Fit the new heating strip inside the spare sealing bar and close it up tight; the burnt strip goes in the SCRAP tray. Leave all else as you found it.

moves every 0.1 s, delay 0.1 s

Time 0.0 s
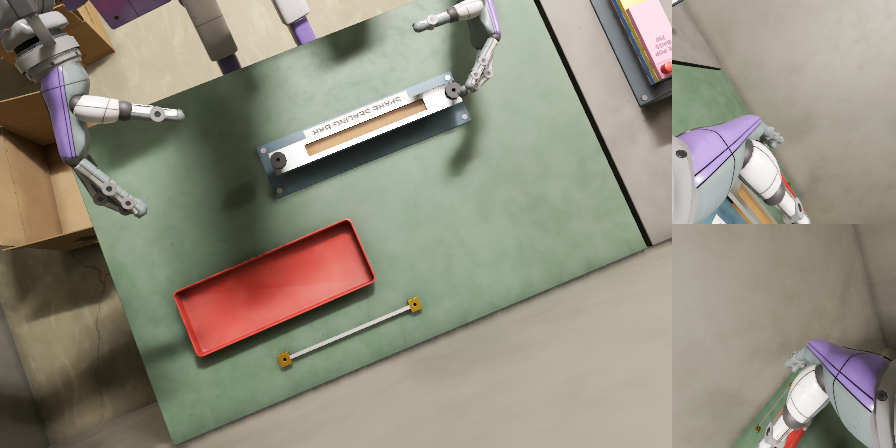C585 R446650280587539469459521411096t515488623i521606624m504606625r487607622e348660326 L540694332427485433434491575096t515512623i521394624m504394625r487393622e531749432

hold
R500497500 L500497500e503495504
R500491501e499489504 L500491500e507485509
R499482501e498479507 L500482501e510475512
R499475501e498472509 L500475501e512469512
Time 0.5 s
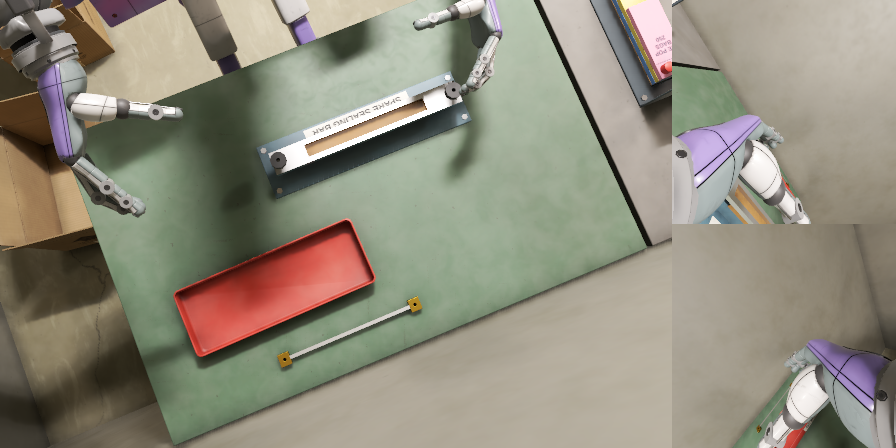C585 R446646280587539469459521411096t515488623i521606624m504606625r487607622e348656327 L540690332427485433434491575096t515512623i521394624m504394625r487393622e533743435

R499472501e499469509 L500472500499500500500e513468510
R500475500500500500500e499471508 L500475500e510471507
R500479500e499474507 L500479500500500500500e506475506
R500480500e499475506 L500480500e504475505
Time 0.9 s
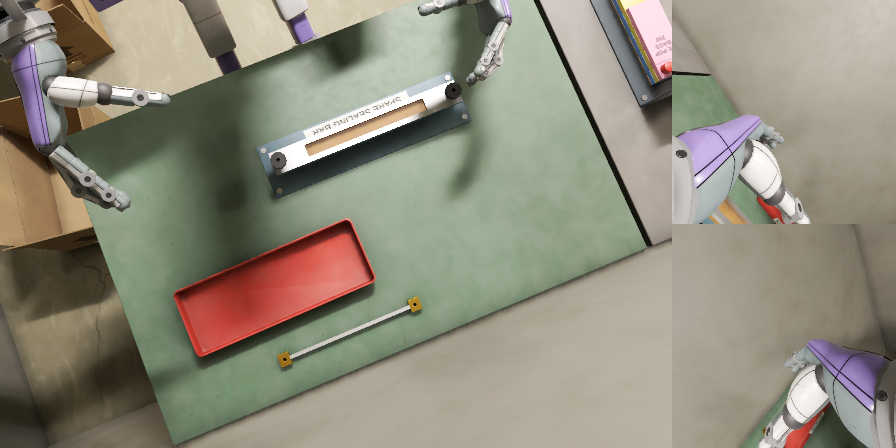C585 R446635281587539469459521411096t515488623i521606624m504606625r487607622e348644331 L540679332427485434434491575096t515512623i521394624m504394625r487393622e538731438

R500480500e499475506 L500480500e505474505
R501479499e499474506 L500480500e505473506
R501485499e499477504 L500486499e502475507
Re499485502 L500493499501500500500e501482506
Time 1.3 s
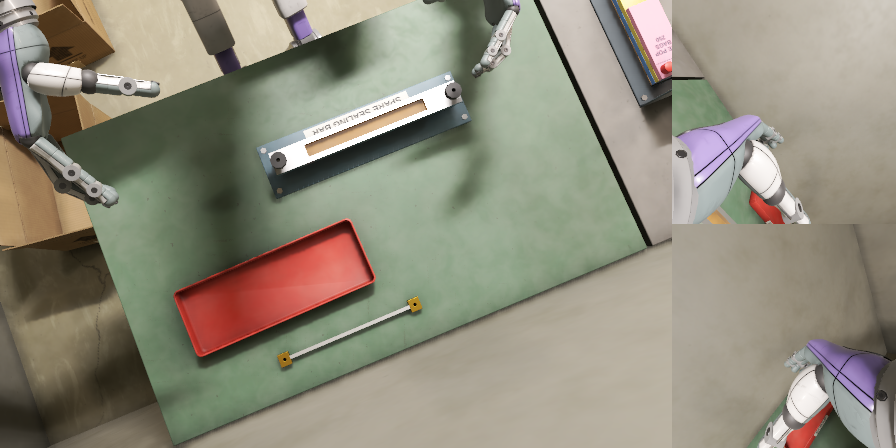C585 R446627280587539469459521411096t515488623i521606624m504606625r487607622e347633333 L540672332427485434434491575096t515512623i521394624m504394625r487393622e539720441

R500500499 Le500492504
L500501500
hold
hold
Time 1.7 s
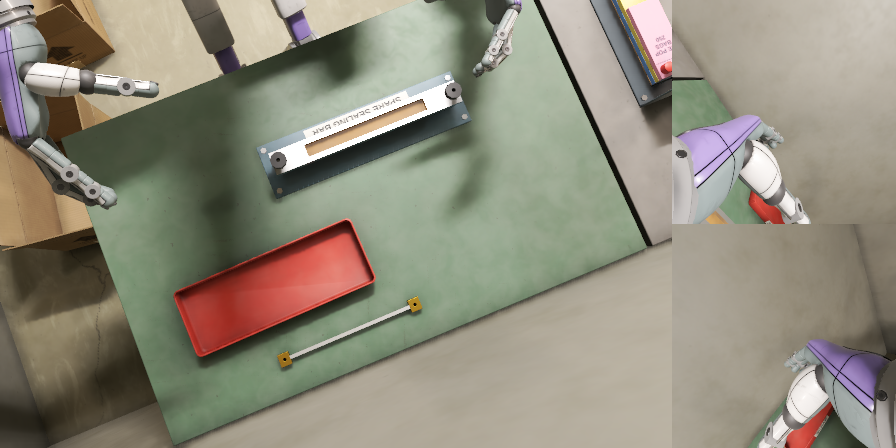C585 R446628280587539469459521411096t515488623i521606624m504606625r487607622e347632333 L540672332427486433434490575096t515512623i521394624m504394625r487393622e539718442

hold
B500496495
B501488485
B501479475
B501474469
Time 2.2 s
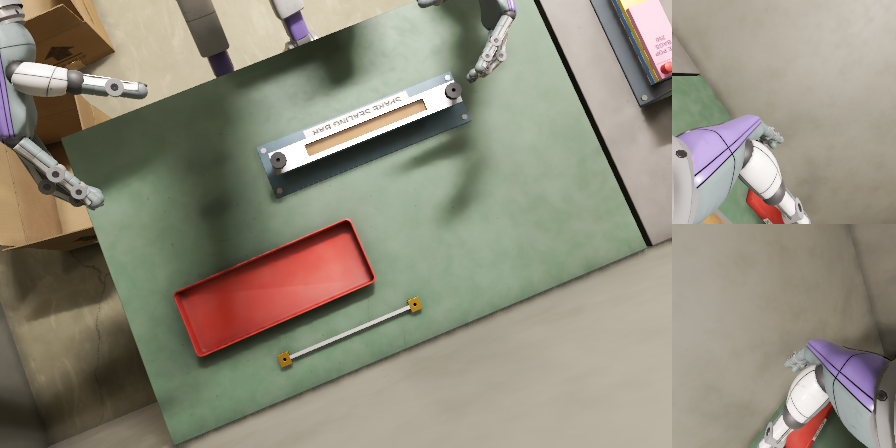C585 R439627278586539466456521413096t515488623i521606624m504606625r487607622e341632334 L534672326424485436437491577096t515512623i521394624m504394625r487393622e537718436

B501474470
B502480476
B501489487
hold
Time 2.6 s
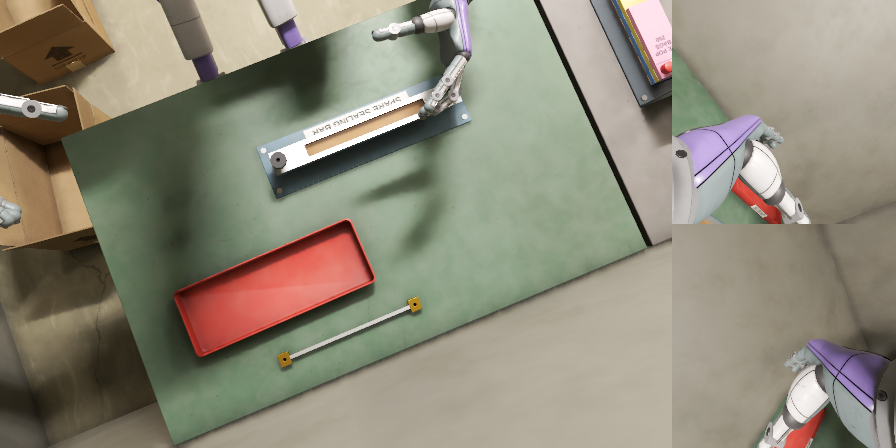C585 R421628274583538460450521416096t515488623i521606624m504606625r487607622e329632337 L520672315420486442442491581096t515512623i521394624m504394625r487393622e532718425

hold
hold
hold
hold
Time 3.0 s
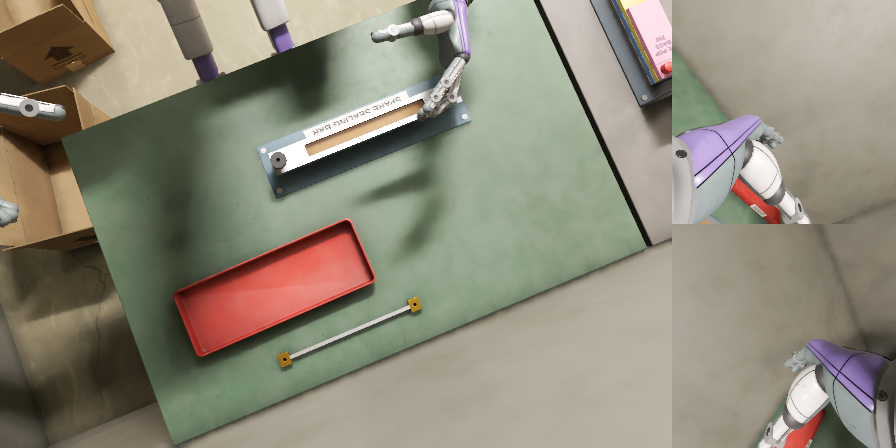C585 R422627275583538460450521416096t515488623i521606624m504606625r487607622e329632337 L521672316420486441442491581096t515512623i521394624m504394625r487393622e532718426

L500500500
hold
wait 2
R501503500503499497500t500504501i500497501m500496500r500496500 L501500500499503497500t500497501i500503501m500504500r500504500
R503506500508498494500t500509501i500491501m500491500r500491500 L503501500498506492500t500491501i500509501m500509500r500510500
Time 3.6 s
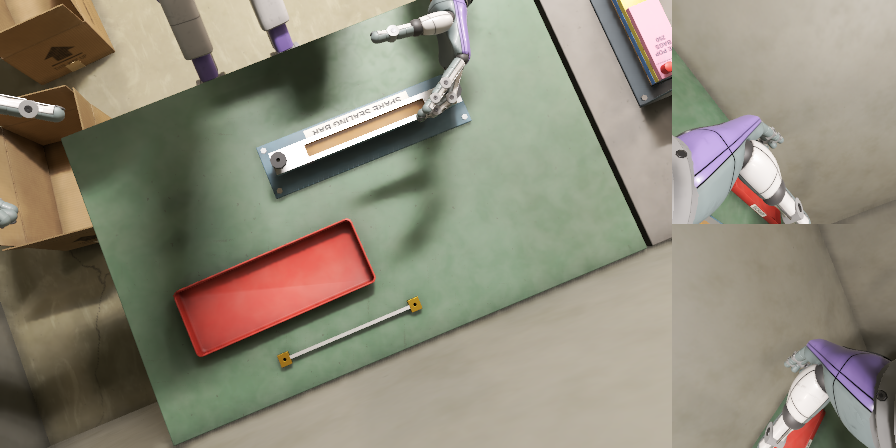C585 R422628275584538461451523416096t515489623i521605624m504606625r487606622e329633337 L521672316419486443443492582096t515512623i521395624m504394625r487394622e532718425

R506512499516497489500t500511501i500489501m500488500r500488500 L506502499497511485500t500488501i500511501m500512500r500512500
R508518499522495484500t500512500i500488500m500488500r500488500 L508502500496515479500t500488500i500512500m500512500r500512500
R510522499527494479500t500512500i500489500m500488500r500488500 L509502500493520474500t500489500i500511500m500512500r500512500
R511524499529494477500t500512500i500489500m500488500r500488500 L508502500490522472500t500488500i500511500m500512500r500512500
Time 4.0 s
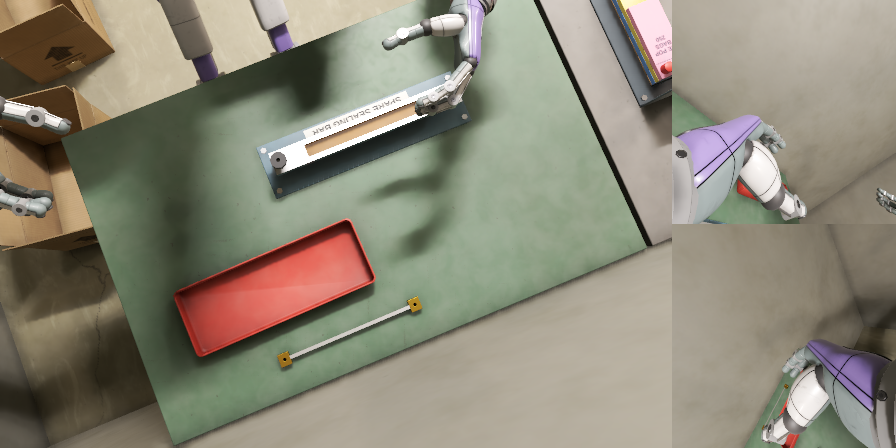C585 R426634275593528476464555424073t515503624i521590625m504591625r488591622e329639333 L524673317408507460461510592073t515497624i521410625m504409625r488409622e539715418

R512523501530494476500t500514500i500488500m500488500r500488500 L508502500488523471500t500486500i500512500m500512500r500512500
R513521503531495476500t500513500i500489500m500488500r500488500 L507502500487523472500t500488500i500511500m500512500r500512500
R514520504530496477500t500506500i500493500m500492500r500493500 L507502501486523473500t500489500i500511500m500511500r500510500
R515519504530497477500t501514498i500492499m500496499r500495500 L506503501485523474500t501487498i500508499m500504499r500505500
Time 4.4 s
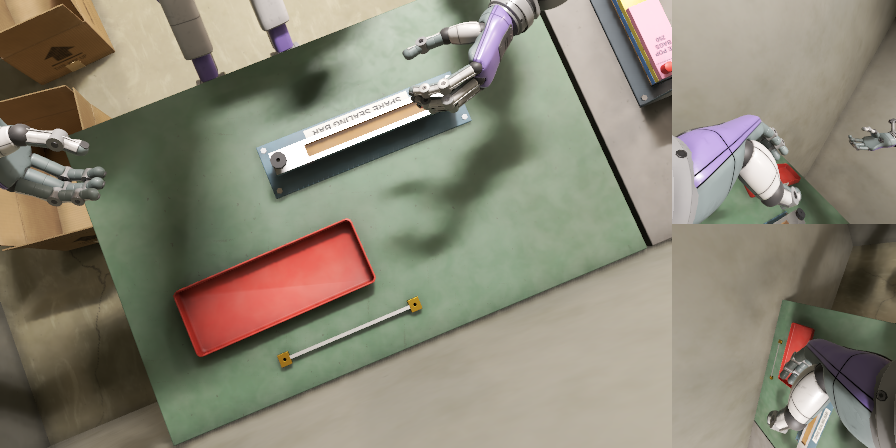C585 R432642277599502490494589456044t515518624i521577626m504577625r488577622e328652328 L527676318409540487502535594044t515483624i521424626m504424625r488424622e548708402

R514518505530498478500t500499500i500498500m500498500 L506504501484523475500t500501500i500502500m500501500
R515517506532498478500t500502500i500497500m500497500r500497500 L505504501483524476500t499500500i500501500m500501500r500501500
R515516507532499478500t501518496i500487498m500492499 L505504502483525477500t501484496i500511498m500507499
R515516507532499479500t500501500i500498500m500499500 L505504502482526477500t500499500i500501500m500502500e508478470
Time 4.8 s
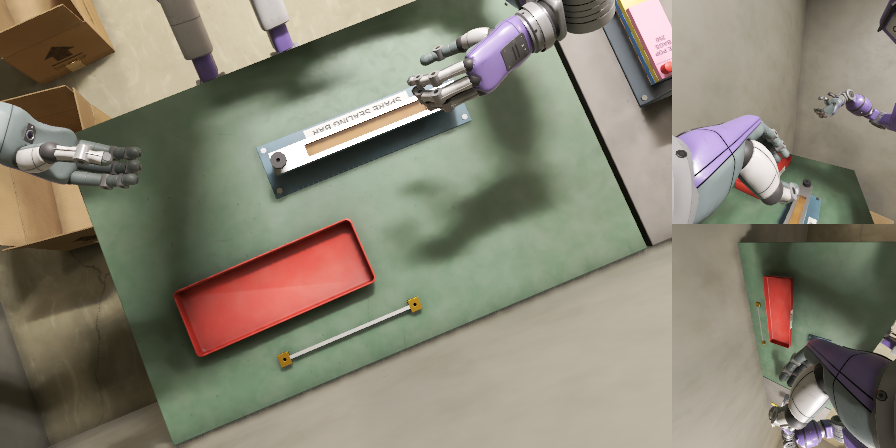C585 R438648279596475487525597499033t515524624i521571625m504573625r488574622e329663326 L530678319426567503546547575033t515477624i521429625m504427625r488426622e552701388

R515515507532500481500t501514497i500492498m500495499 L504505502482526478500t501488498i500506499m500504499e511472479
R515513507533500483500t499490502i500507501m500502501 L504505502482526480500t499509502i500494501m500498501e513469488
R515513508535500483500 L505506503482527481500e512468490
R515512508535500484500t499490502i500506501 L505507503483528482500e509471490
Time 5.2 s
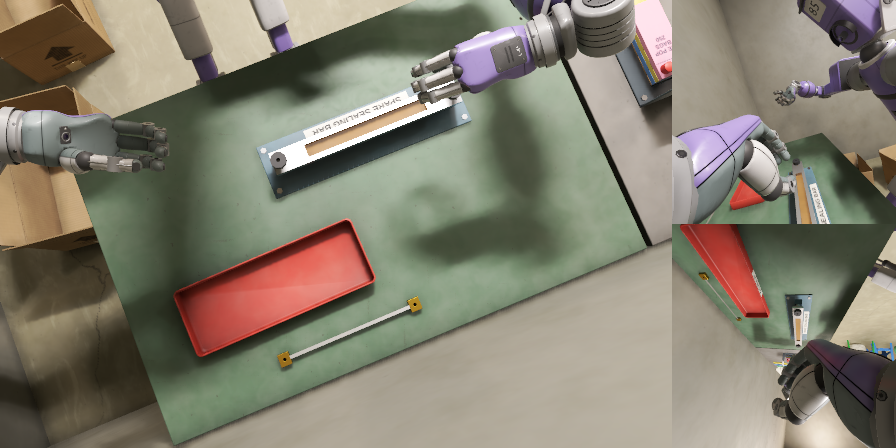C585 R444653281587461471548577542030t515526624i521571625m504571625r488573622e331673325 L533681320451587507582543539031t515475624i521430625m504429625r488426622e557689381

R515512507535501486500 L505507504483529483500m500499500e508472491
R515512507536501488500 L505509504484530483500t500502500e507473493
R515511507536500490500 L506509504484531484500e507470497
R514510506536500490500 L506509504485531485500e508466501
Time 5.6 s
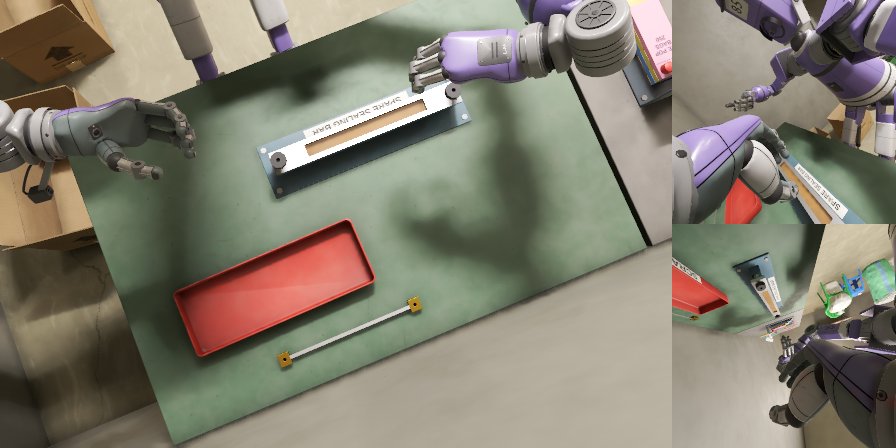C585 R450658283580467450559537571036t515522624i521572625m504572625r488573622e333679324 L536685322475597501597525492036t515479624i521428625m504428625r488426622e560677379

R514511506538500492500 L507510504487533486500e507463503
R514512506538500494500 L507512504489534487500e505462502
R514511506538501496500 L507513504490535488500e503463501
R514512505538501497500 L508514505492535489500e501467500
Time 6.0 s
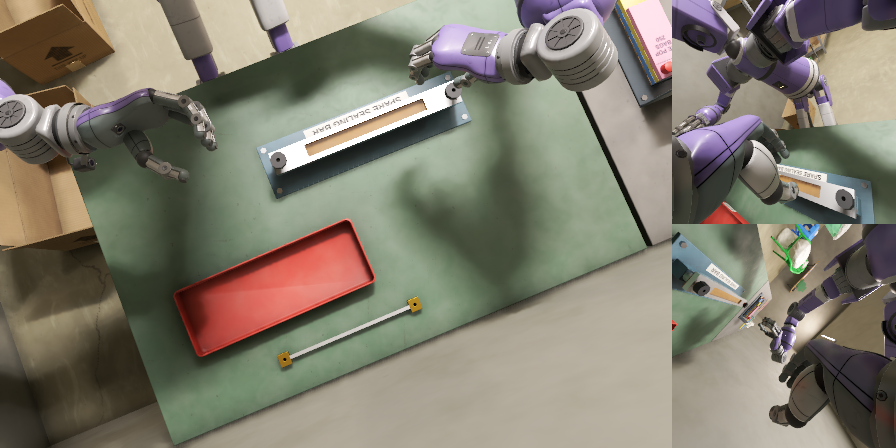C585 R455664285577491437562489578036t515522624i521573625m504572625r488573622e335681321 L539690323492599492583502445036t515479624i521428625m504428625r488426622e562662379

R514511506538501498500 L509515505495535490500e499470497
R514511505538502499500 L510516504497536490500e498472495
R513512505536502501500 L510517504500535492500
R512512504534502502500 L511517504502534494500
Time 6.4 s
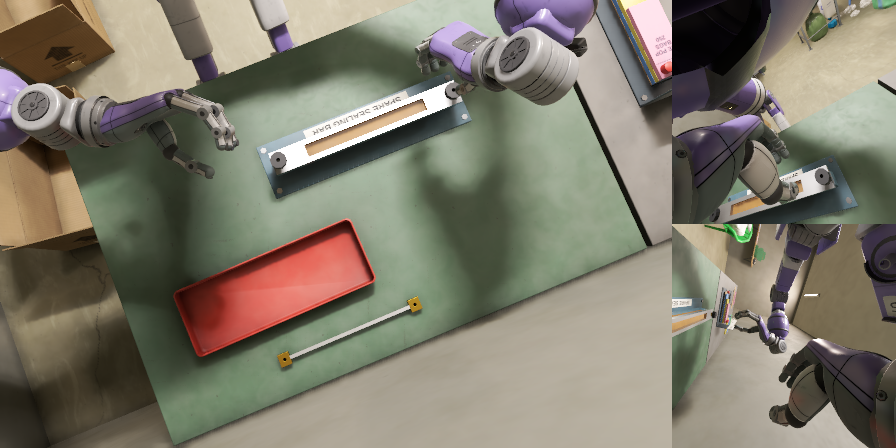C585 R460669287576520438563454563036t515522624i521573625m504572625r488573622e336677318 L543695325500599488551490415036t515479624i521428625m504428625r488426622e562653378

R512512504534503504500 L511518503505531496500
R512513504535504505500e510481484 L512519503507530498500e493482487
R513515503537507507500 L511517503508524499500e492485487
R513517504538508508500 L508512502506517500500e495493491
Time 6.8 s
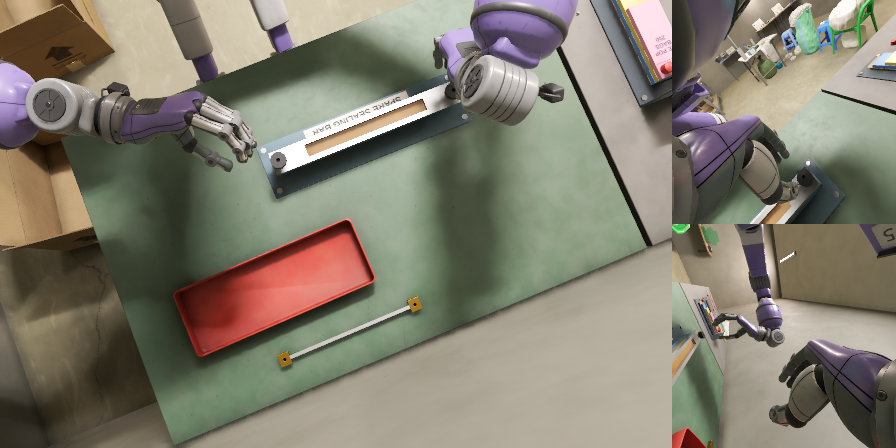C585 R466677289569556455570433524036t515521624i521573625m504572625r488573622e341667309 L548704327501600497505497400036t515479624i521428625m504428625r488426622e559645373

R512516504536509509500 L504506501503508501500e498499496
R512516504535511510500 Le499499498
R512516504533514511500 L500500500
R511517503531517512500e529494478
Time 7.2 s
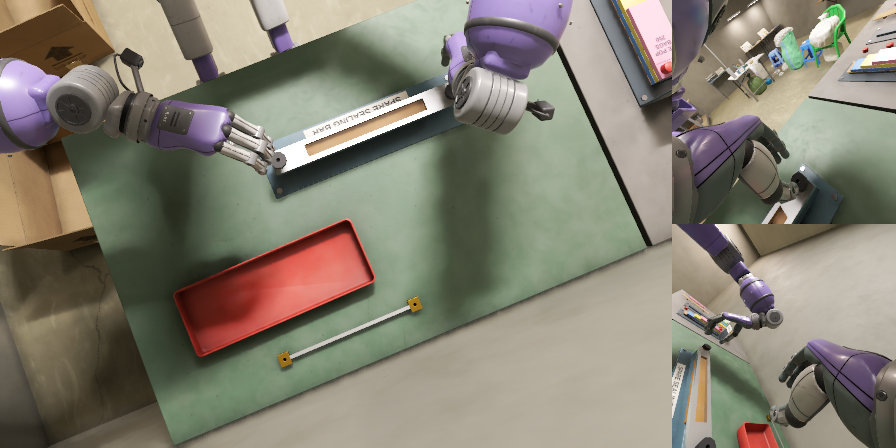C585 R470684292554581480579442480036t515521624i521573625m504572625r488573622e350665301 L549705327500600500498500400036t515479624i521428625m504428625r488426622e558645371

R510517503530520513500
R509517502528522513500
R508517501526525514500
R507516501523528514500
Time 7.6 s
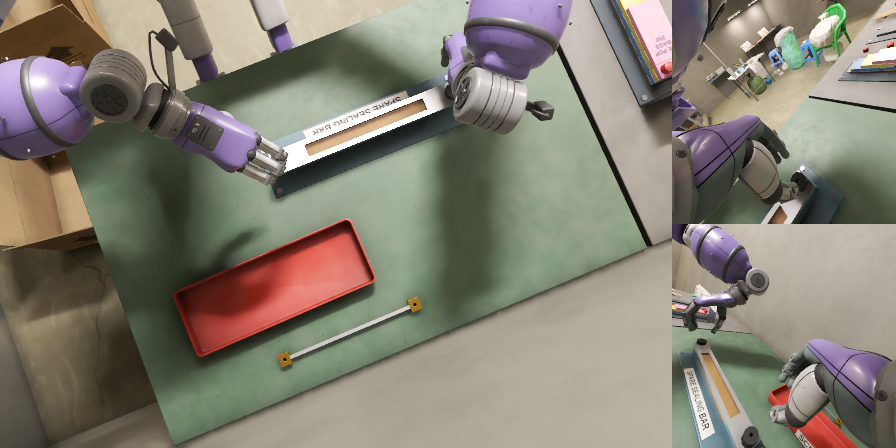C585 R473692293535594503574475438036t515521624i521573625m504572625r488573622e364663292 L549705327500600500498500400036t515479624i521428625m504428625r488426622e558645371

R506515501519529514500e543492482
R505515500516531514500e547489485
R504514500512533513500e548489488
R503512501509535513500e550486491
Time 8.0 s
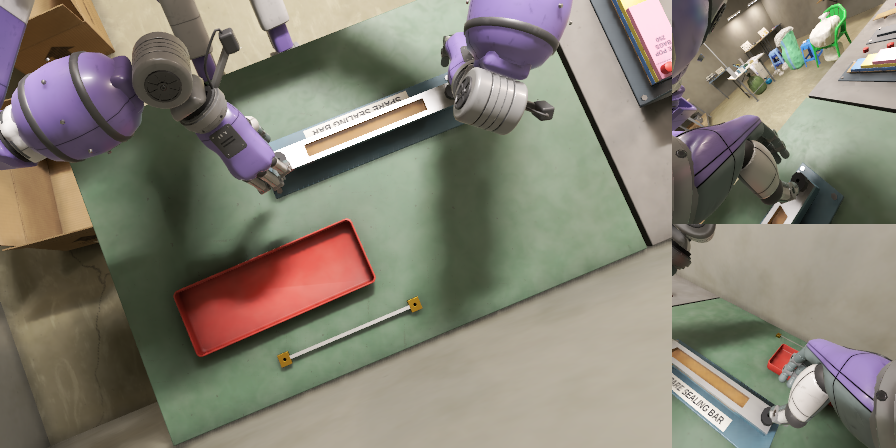C585 R475698294521597514542505409036t515521624i521573625m504572625r488573622e383659286 L549705327500600500498500400036t515479624i521428625m504428625r488426622e558644371

R503511501507536513500e551487494
R503510501505536512500e549481498
R502509502501537511500e550472503
R501507502496537511500e549463508 Le500500500
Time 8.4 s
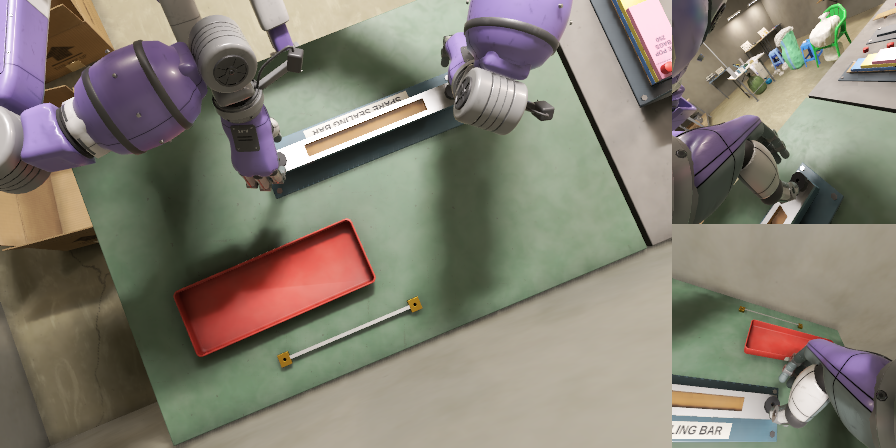C585 R476703295511598514490515402036t515521624i521573625m504572625r488573622e403652285 L549705327500600500498500400036t515479624i521428625m504428625r488426622e558645371

R501505502493535510500e548461513
R501505502493533509500e545464517
R501503501495526507500e534472516
R500502501497517504500e523481513
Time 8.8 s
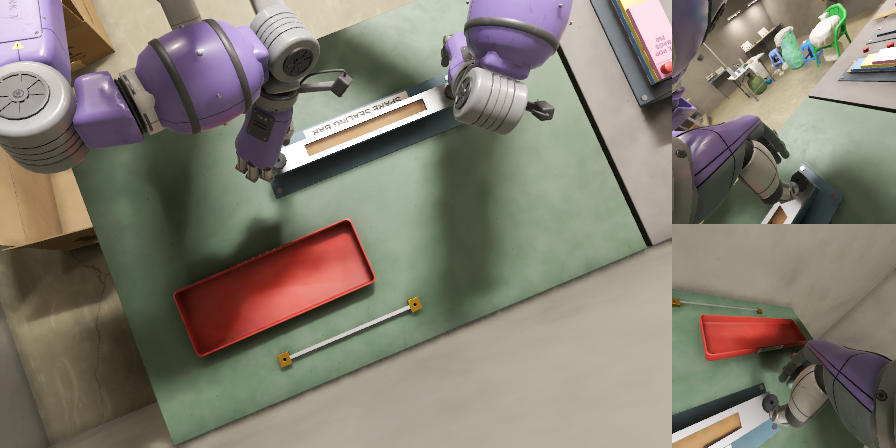C585 R476705295502600502446502416036t515521624i521573625m504572625r488573622e421637291 L549705327500600500498500400036t515479624i521428625m504428625r488426622e558645371

R500501500498509502500
hold
hold
R500507500e501501500 L500507499
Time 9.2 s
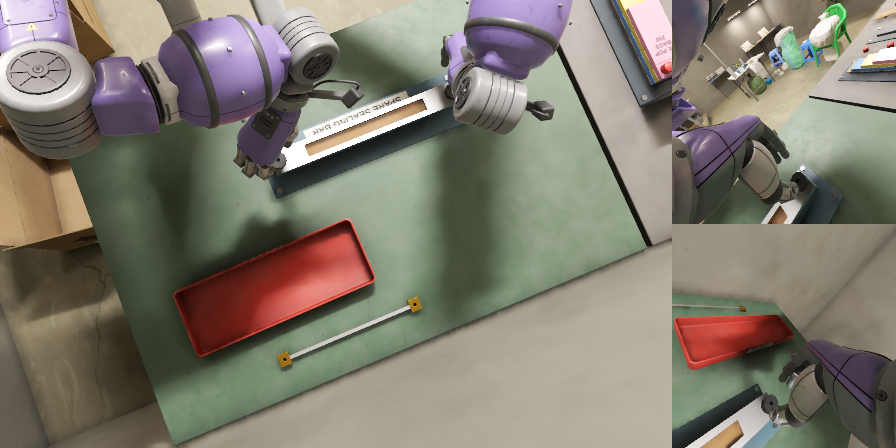C585 R475705295500600500439500421036t515521624i521573625m504572625r488573622e424635293 L549705327500600500498500400036t515479624i521428625m504428625r488426622e558645371

R499514500e502505499 L500514499501501500500
R499519500e503509498 L500519499
R499521500e504511498 L500521499
R500519500 L500519499
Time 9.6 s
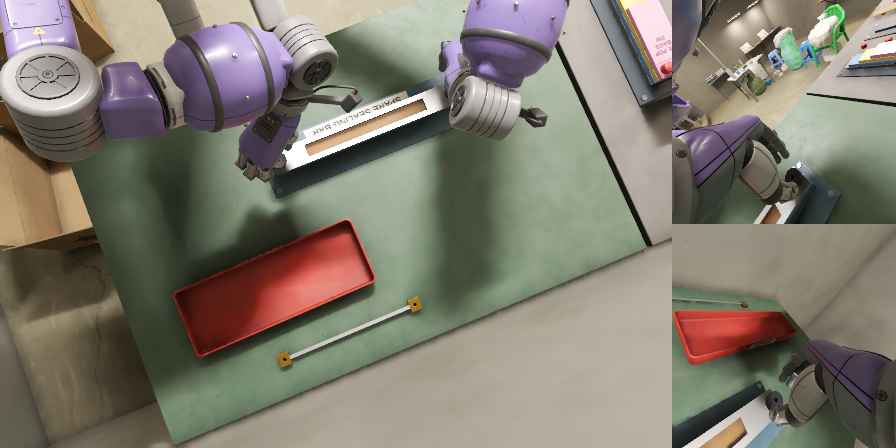C585 R475712295500600500439500420036t515521624i521573625m504572625r488573622e425638292 L549712327500600501497501400036t515479624i521428625m504428625r488426622e558647370

R500515500 L500515500
R500508500 L500508500
hold
hold
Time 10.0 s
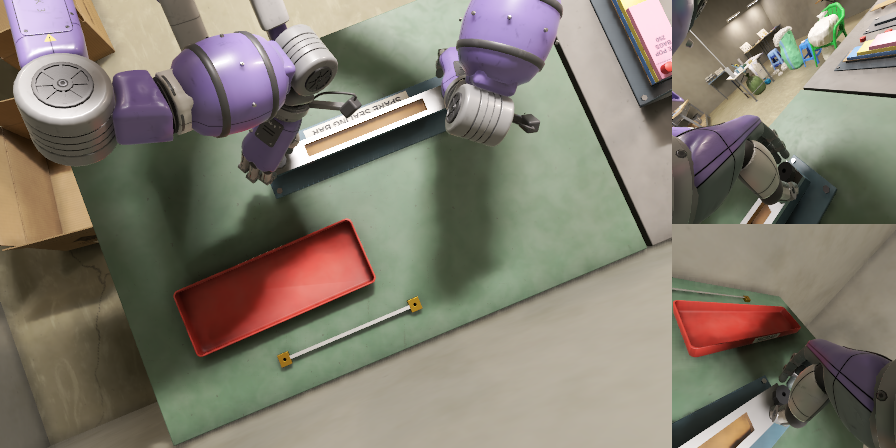C585 R475716295500600500440500420036t515521624i521573625m504572625r488573622e426641292 L549716327500600501498501400036t515479624i521428625m504428625r488426622e558649369

Rt500504500i500498500m500497500r500497500 Lt500497500i500502500m500503500r500503500
Rt500506500i500492500m500491500r500491500 Lt500492500i500508500m500508500r500508500
Rt500506500i500489500m500489500r500489500 Lt500496500i500504500m500503500r500506500
Rt500505500i500493500m500494500r500495500 Lt501495499i500503499r500506500
Rt500502500i500495500m500499500r500496500 Lt501490498i500504499m500501499r500504500
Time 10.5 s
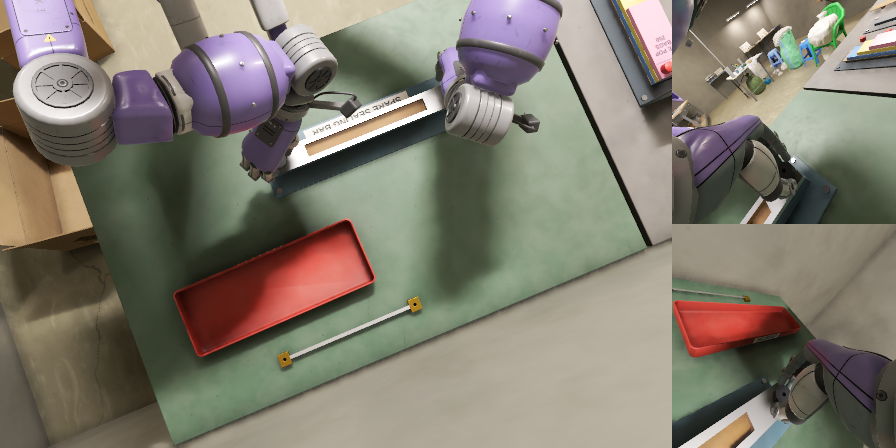C585 R475716295500600500440500420023t515526625i521564625m504564626r488564622e426641292 L549716326500600500498500400027t515474624i521433625m504432625r488433622e558649369

Rt500506499i500499500m500498499r500496500 Lt501485496i500507498m500504498
Rt501512497i500496498m500496498r500495500 Lm500504499
Lt501486496i500506498m500503499r500502500
hold
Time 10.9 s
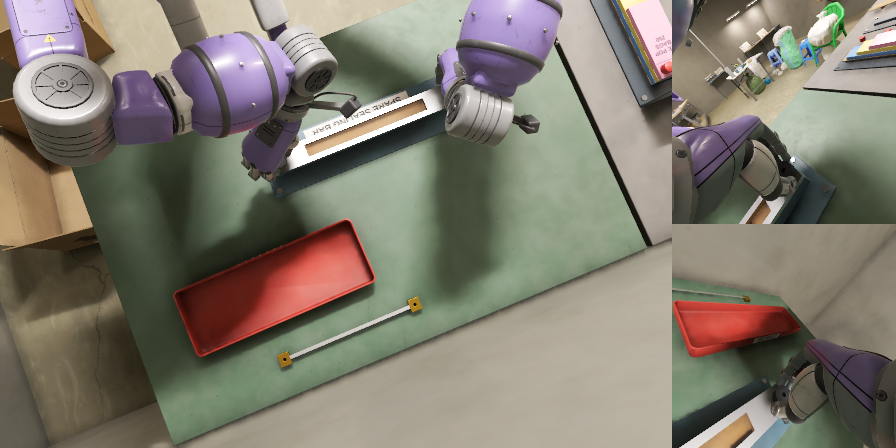C585 R475716295500600500440500420021t515528624i521563625m504564626r488559622e426641292 L549716326500600500498500400021t515471624i521436624m504435624r488437622e558649369

Rt501512497i499494499m500494498r500498500 Li499506499
Rt501511497
Lm500502500
hold
R500499500500496500500t501514496i500493498m501494498 L499500501500496500500t501483495i500508497m500503499
R500499500500477500500t501520494i500490497m501492497 L499500502500477499500t502476491i500512496m500505498
R500499501500456500500e475488495 L499499502500456500500t502475491i500513496m500506498
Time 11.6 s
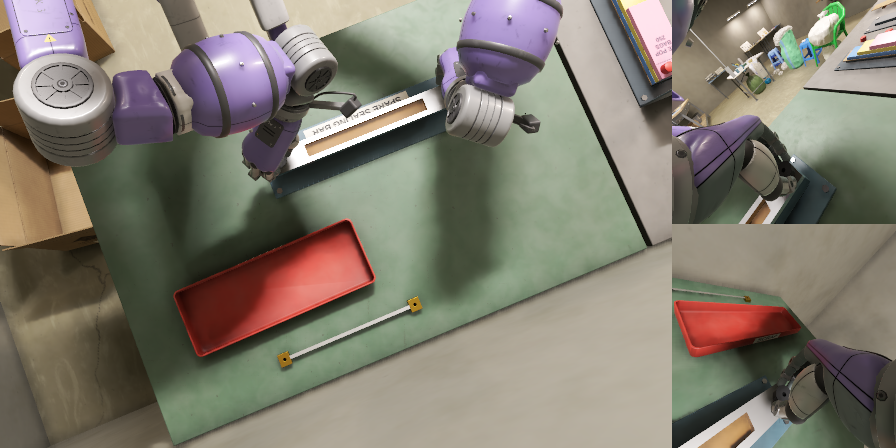C585 R475716295500600500441500419020t515528624i521563625m504564626r488557622e426641292 L549716326500600500500500400021t515471624i521436625m504435624r488438622e558649369

R500499501500445500500t501521494i500490497 L499499502500444500500t503474491i499513496m500507498r500501500e507504516
R500499501500442500500t501524492i499489496m500491497 L498499502500442500500
R500499501500440500500t502526491i499487496e447493493 L498499501500440500500t503473491i499514496m501508498r500502500
R500499501500442500500t502529489i499485495m501490496 L498499501499441501500t503473490e512505540
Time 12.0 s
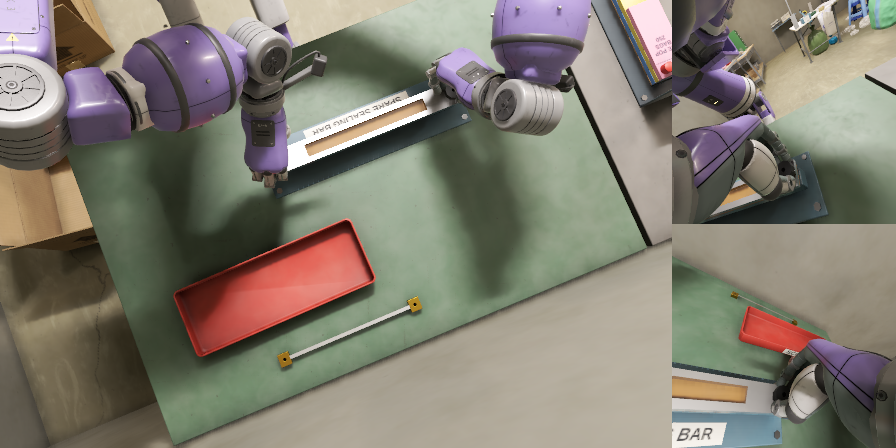C585 R476716295500600500518500402019t515529624i521562625m504563626r488557622e407636289 L549716327501600500572500430019t515470624i521437625m503436624r488439622e562652378

R499499501501441500500m501490496 L498499500499440500500
R499499501501442499500t501528489e449497503 L498500500500442500500
R499500500501449499500 L498500499500450501500
R499500500501456499500e483485508 L498500499499457501500
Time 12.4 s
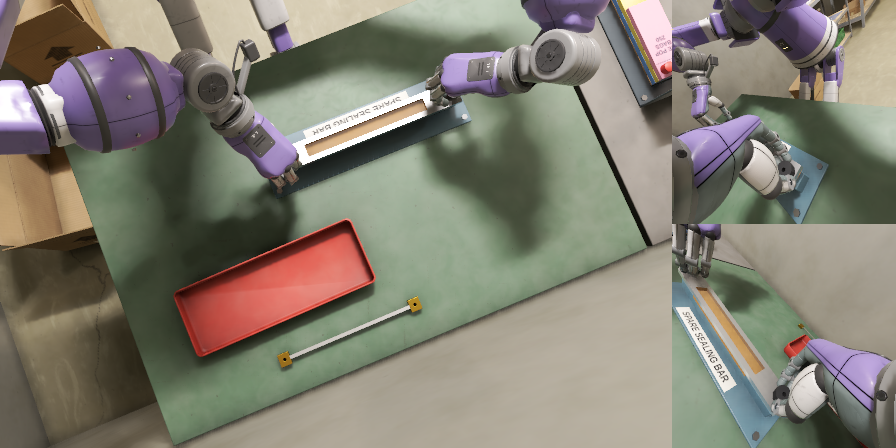C585 R475716296499600500585501447019t516529624i521563625m504563626r488557622e388634289 L549716327501600501600499506019t515470624i522437625m504435625r488440622e565654397

R499500501501462500500e495489506 L499500498499463500500e500502535
R499500500500468500500e510473510 L499500498499468500500
R500499499500475499500e509482506 L499499498500475500500
R501499498500479499500t502526490m501488495 L500500498500479500500
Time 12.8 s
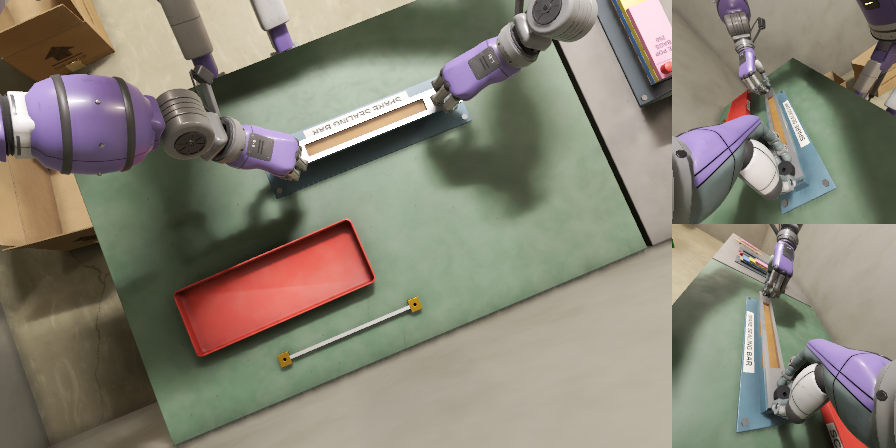C585 R475716296499600500600501494019t515530624i521563626m504564626r488557622e389626292 L548716327500600500584500554019t515470624i522437625m504436625r488440622e565655409

R501499499500480499500e484533489 L500500498500480500500
R501499499500479500500t500525491i500486495m501490496 L500499498499479500500
R501499500500476500500e488545489 L500500498500477499500
R500499500500467500500e495554489 L501500498500468499500
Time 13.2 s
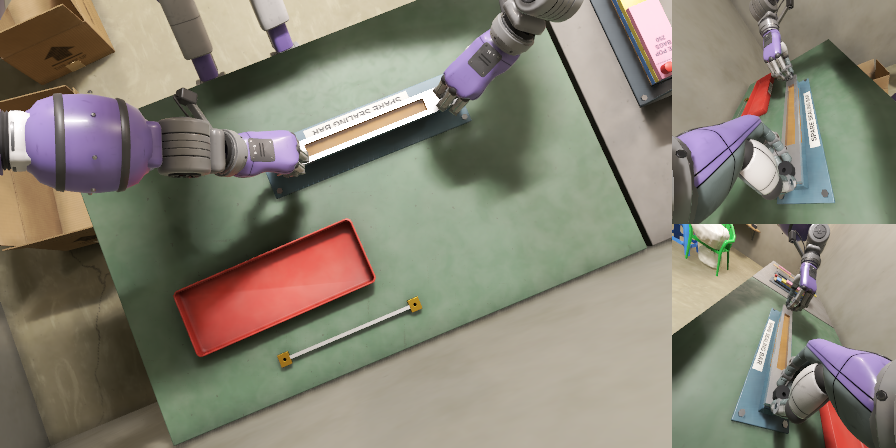C585 R475716296500600500597500523019t516529624i521562625m504563626r488557622e384640288 L548716327499600500565500576019t515470624i522437625m504436625r488440622e563658416

R499499499500459500500t499525491i499488495 L501500498500460499500
R500499499500455500500 L501500498500456499500
R500499499500453500500 L502500498500454499500
R500499499500454500500t501528490i499486495e537513496 L502500498500454500500e500496500
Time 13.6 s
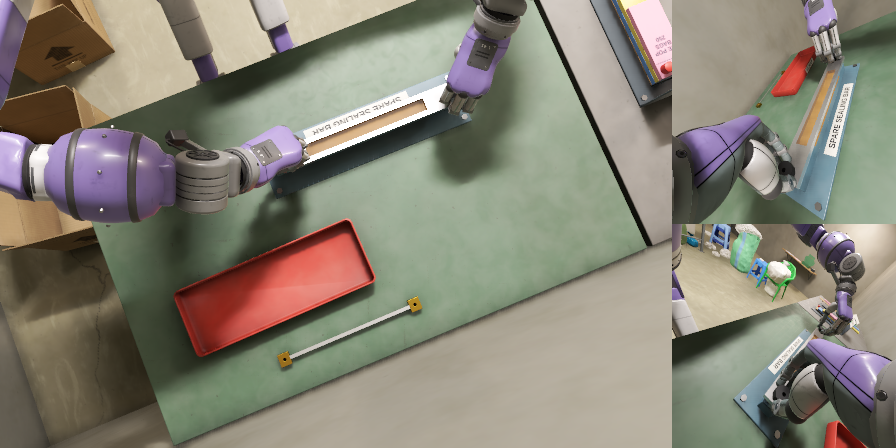C585 R474716296500600500569500572019t515529624i522562625m504563626r488557622e390656285 L548716327500600501514499599019t515470624i522437625m504436625r488440622e562661423

R500499499500453500500 L502500498500454500500
R501499499500452501500 L503500498500452500500
R500499500500448501500e551503503 L503500499500447499500
R501499500499444501500t500526490e552494507 L503500499500443499500t504474491e508482448
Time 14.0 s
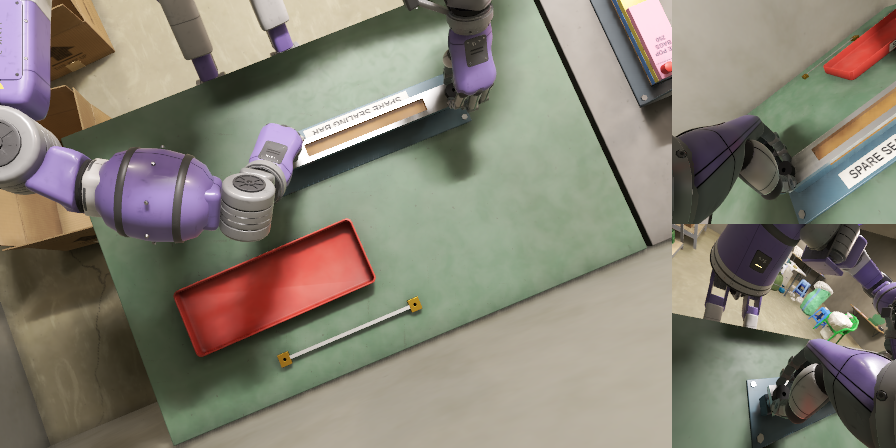C585 R474716296501600500511500599019t516529624i522562625m504563626r488557622e407659285 L548716326499600500450499587019t515470624i522437625m504436625r488440622e564658416

R501499500499440501500t500513496i499493498m500495498e551492510 L504500499500441499500t502487497i499507498m500504499
R501499500499441501500t499500500i500501500m500501500 L504500500501441499500t500501500i500499500m500499500
R501499500500470501500t500499500r500501500e521496507 L503500500501470499500r500499500
R500499500500514501500t499499500i500502500m500502500r500502500 L501500501501514499500t500500499i500498500m500497500r500498500
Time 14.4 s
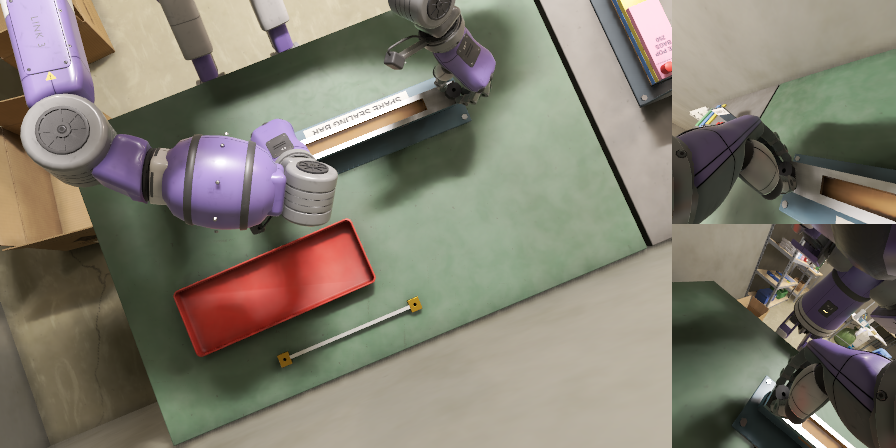C585 R474716295501600501436500577022t517527625i522564625m504564626r488557622e423657289 L548716325500600499403500525022t515473625i522437625m504435625r488440622e565652394

R499499501499547501500t499499500i500501500m500502500r500503500e469502491 L500500502501547500500t500500499i500497500m500497500r500497500
R499500502500558501500t499497500i500502500m500503500r500504500 L500501503501558500500t500501499i500496500m500496500r500496500
R500499501500555500500t500494500i500507500m500506500r500511500e453499492 L500500501500556499500t499504500i500494500m500496500r500490500
R500500500500553500500i499505500r500511500 L500500501500554500500
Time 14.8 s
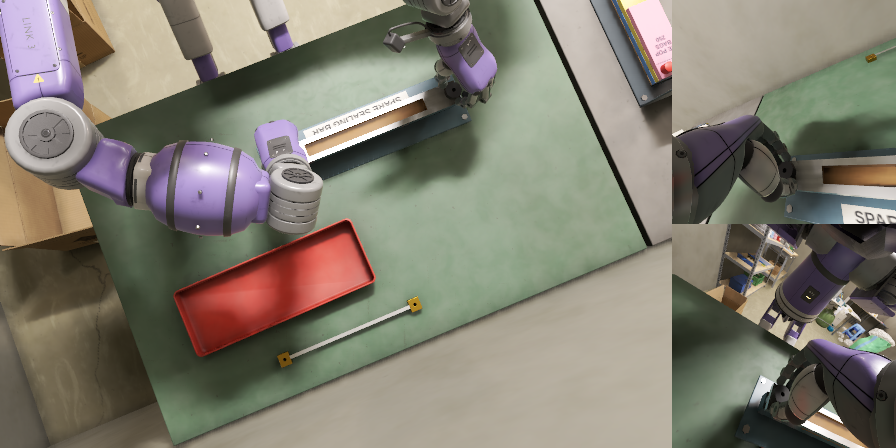C585 R475716296500600500493500600027t515524625i522566625m504567626r488561622e408657285 L548716326500600500435499576027t515475624i522433625m504431625r488436622e564658416

R500500500500551500500t500498500m500503499e455494498 L500500501501551500500
R500500501501548500500 L500500502500549500500t500501500i499499500
R500499500500546500500t499501500e462488503 L501500501499547500500
R500500500500545500500 L501501501500545501500t500499500
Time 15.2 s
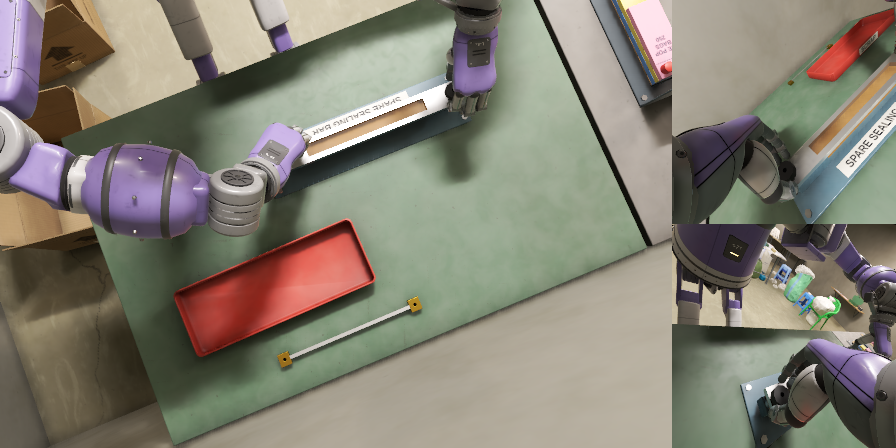C585 R475716296500600500559500581034t516521625i521571625m504571625r488571622e391654285 L548716326501600501501499600033t515478624i521429625m504429625r488428622e562660423

R500500500500545500500t500501500e474471507 L501500500500545501500e502497493
R501500500500544499500t500501500 L500499500500545500500e506491478
R501499500500537499500 L500499500500538500500
R501499500500531499500 L500499499500532501500
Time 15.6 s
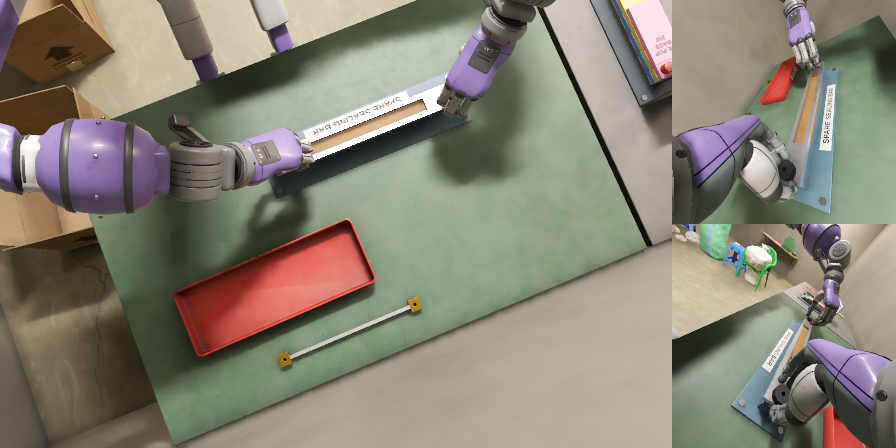C585 R475716296500600500595500531033t515522625i521571625m504571625r488571622e384640288 L548716327501600500559499581033t515477624i521429625m504429625r488428622e564657416

R500501501501528500500e509468509 L500502501500528501500e503493478
R500499501501527500500e504485505 L500500501500527500500
R500500501500531501500e497508498 L501499500500531499500
R501500499500537500500 L500500500500537500500
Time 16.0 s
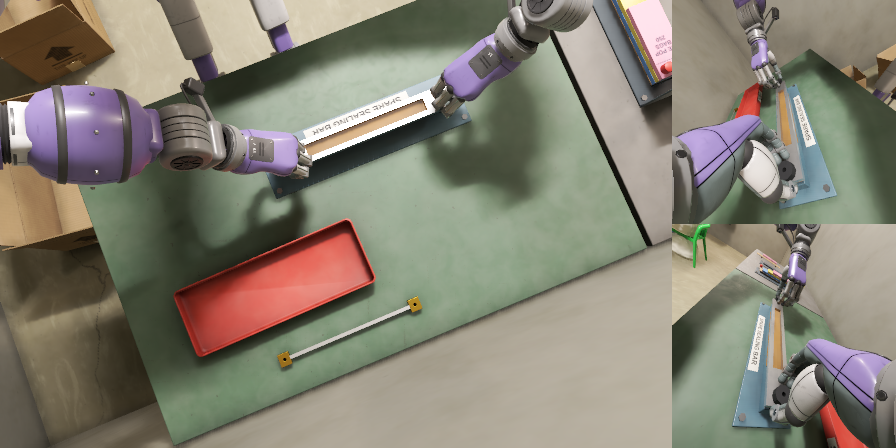C585 R475716296499600501600501492033t515523625i521571625m504571625r488571622e385634290 L548716327500600500586500551033t515477624i521429625m504429625r488428622e565655406

R502500497499542499500 L500501500500541500500
R502499498499547499500 L501501500500546500500
R502499499500554500500e538506494 L501500500500553499500e494493452
R501499498500558500500 L501500500500557499500
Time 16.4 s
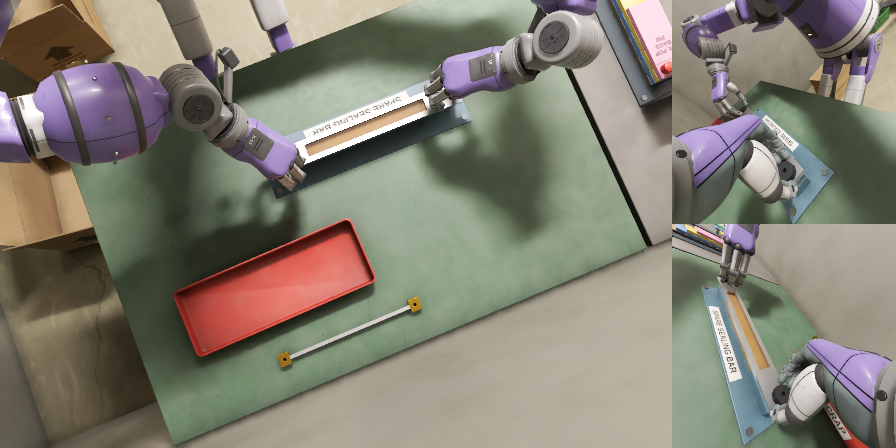C585 R475716296500600500576500435033t515523625i521571625m504571625r488571622e392640287 L549716327500600500600500491033t515477624i521429625m504429625r488428622e564653389

R501500498499559500500e557501500 L502500500500558499500e489493456
R500501499499558500500 L501501500501558500500
R500500500500559501500t500502500i500498500m500499500r500498500e553507506 L501500499501559499500t500499500i500501500m500501500r500502500e490495469
R499500500501559501500t500506500i500495500m500493500r500494500 L501500499500559499500t500493500i500506500m500505500r500505500e491494477
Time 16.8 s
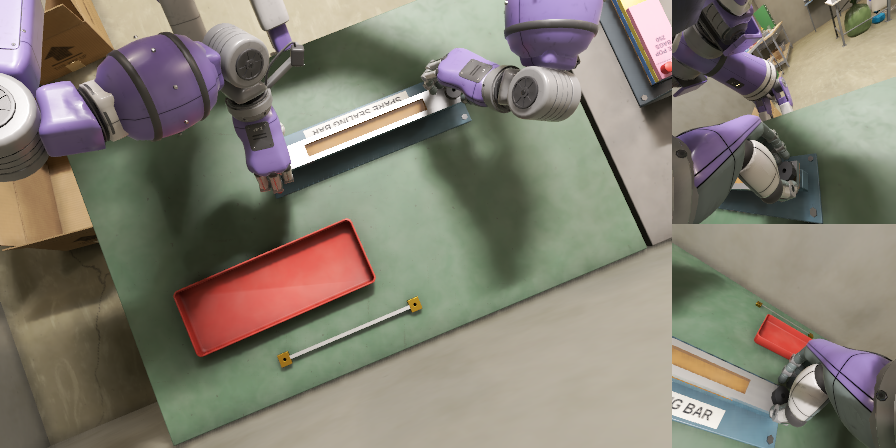C585 R475716295501600500503500400033t515523625i521571625m504571625r488571622e414642288 L549716327499600500560500420033t515477624i521429625m504429625r488428622e560651373

R499500500500558501500i500495500m500490500e539507509 L501500499500557499500t500491500i500510500r500505500
R499501501500540501500t500502500i500495500m500495500r500494500 L501500499500539499500t500496500i500504500m500505500r500505500
R500500501500519501500t501500500i500495500m500495500r500495500 L500500500501518500500t500502500i500505500m500505500r500505500
Rt501510498i500496499m500499499r500495500 L499500500500504500500t499499500i500501500m500502500r500506500
